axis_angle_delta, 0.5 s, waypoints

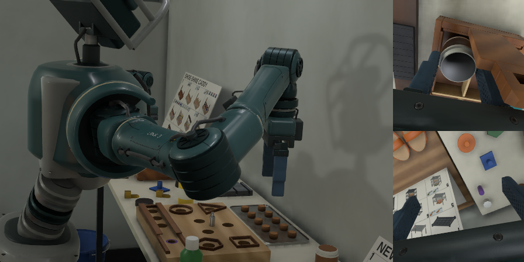R 319 -335 258, 1 1 -100, 25 97 1, 110. L 301 741 85, 0 0 -100, 100 -5 0, 49. Base. Camera -148 -1344 574, 29 93 -21, 96 -29 5

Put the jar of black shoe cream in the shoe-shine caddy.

right position: 0.0 0.0 0.0
left position: 0.0 0.0 -2.8; gripper: 3.9
base: 0.0 0.0 0.0
